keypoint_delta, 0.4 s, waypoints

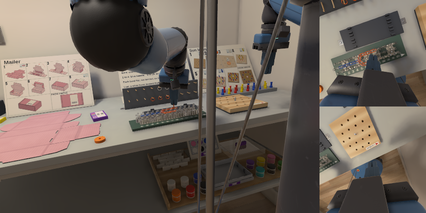R 374 87 649, 0 99 14, 100 0 -2, 2. L 41 171 642, -2 90 43, 97 12 -21, 1. Base. Camera 250, -2 28 96, 100 8 0

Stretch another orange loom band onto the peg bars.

R500500500495500500504500500 L504507486484486528474487516 B500500500
